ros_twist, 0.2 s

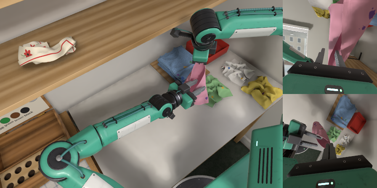R 488 -165 397, 18 -30 -94, 65 -68 34, 1. L 452 -151 282, 5 -98 -18, 100 5 0, 35. Base. Camera 134 279 938, 52 -26 -81, -53 -84 -7

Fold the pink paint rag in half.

right_twist: {linear: {x: 0.000, y: 0.000, z: 0.000}, angular: {x: 0.00, y: 0.00, z: 0.00}}
right_gripper: {position: 0.000}
left_twist: {linear: {x: 0.008, y: 0.018, z: -0.112}, angular: {x: 0.00, y: 0.00, z: 0.00}}
left_gripper: {position: 0.035}
cmd_vel: {linear: {x: 0.000, y: 0.000}, angular: {z: 0.00}}
